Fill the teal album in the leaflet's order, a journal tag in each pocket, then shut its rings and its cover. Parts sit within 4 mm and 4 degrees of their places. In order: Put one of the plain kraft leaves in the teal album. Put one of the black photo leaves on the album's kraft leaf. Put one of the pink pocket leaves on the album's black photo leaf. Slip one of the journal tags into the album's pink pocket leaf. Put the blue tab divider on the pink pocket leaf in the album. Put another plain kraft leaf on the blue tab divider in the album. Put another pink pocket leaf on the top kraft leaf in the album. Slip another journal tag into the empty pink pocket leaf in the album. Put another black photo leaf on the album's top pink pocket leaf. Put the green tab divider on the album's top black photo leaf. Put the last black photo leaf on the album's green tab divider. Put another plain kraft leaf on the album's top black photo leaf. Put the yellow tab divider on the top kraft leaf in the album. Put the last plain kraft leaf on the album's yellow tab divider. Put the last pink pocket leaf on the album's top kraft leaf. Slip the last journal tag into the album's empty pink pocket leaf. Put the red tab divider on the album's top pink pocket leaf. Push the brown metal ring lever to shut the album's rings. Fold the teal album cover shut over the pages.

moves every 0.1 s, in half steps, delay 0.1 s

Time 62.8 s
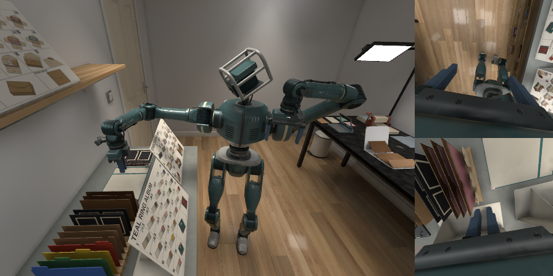C529 R410641417501600498495502600012e423599492 L582599418499600500402499519110e653557440

hold
hold
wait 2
R491508492
R482516480
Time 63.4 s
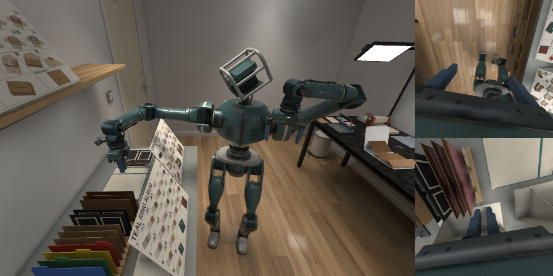C529 R410642417501600498495502600012e423599491 L582599418499600499402499519110e653557440

R469528465
R457538452
R454546449
R458548450500500502500
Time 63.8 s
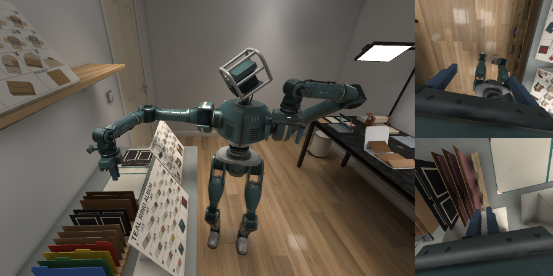C529 R402650407501600498495502600012e425599479 L582599418499600499402499519110e653557440

R469546463
R482542478
R492536490
R497532495
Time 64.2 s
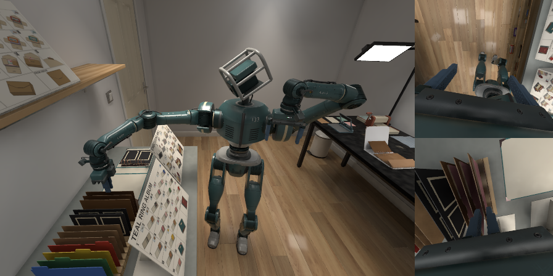C529 R397659402501600498495502600012e428602471 L582599418499600499402499519110e653557440

R500524500
R500514500
hold
R500502500
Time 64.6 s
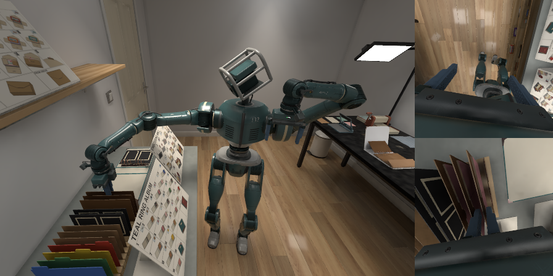C529 R397662402500600498495502600012e428603471 L582599418499600500402499519110e653557440

hold
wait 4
R498500502
hold
hold
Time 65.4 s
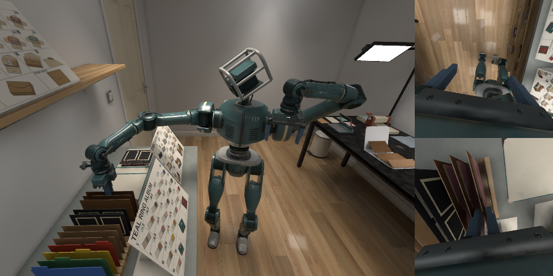C529 R397662402500600498495502600012e428603471 L582599418499600500402499519110e653557440

hold
R500500500502502500488
hold
R502500500500500500500
hold
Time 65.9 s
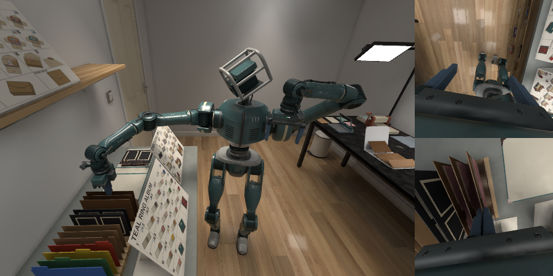C529 R397662402500600499495501600001e428603471 L582599418499600500402499519110e653557440

R500496500
R500488500
R500476500
R500462500500500502500
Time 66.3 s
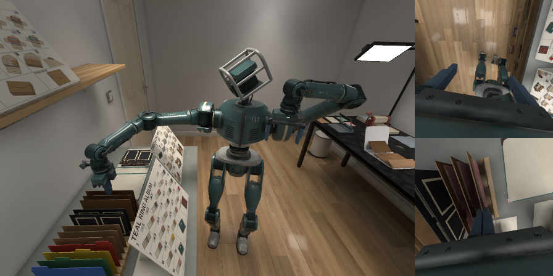C529 R397660402500600498495502600000e428602471 L582599418499600500402499519110e653557440

R502444498500500510500
R508426500499500522500
R510412500499500534500e496456528
R512402501498500545500
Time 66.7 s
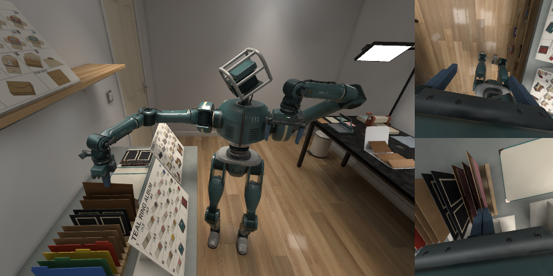C529 R398645402485599497495502600000e427596475 L582598418499600500402500519110e653557440

R515394499500500549500
R516390499499500551500
R516390499499500551500
R516390499499500551500
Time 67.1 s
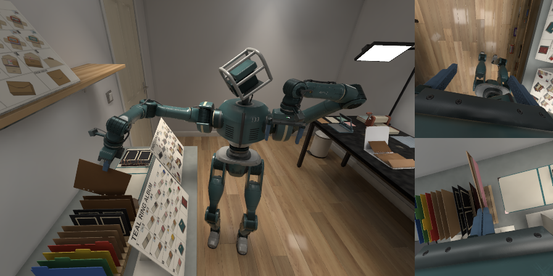C529 R402621402449586496495501600000e429587478 L582599418499600500402500519110e653557440

R516390499497500551500
R516394499498500549500e520456494
R514412501500500539500
R510436500500502529500
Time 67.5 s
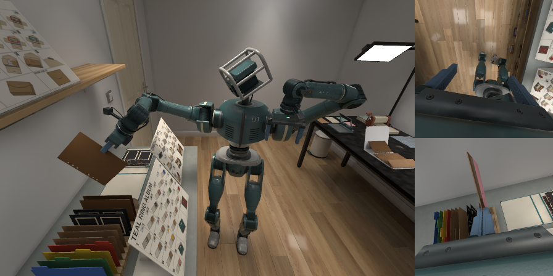C529 R405599402423564495494501600000e432579477 L582599418499600500402499519110e653557440

R504464499501502516500
R502486500501500506500
R500498500
hold
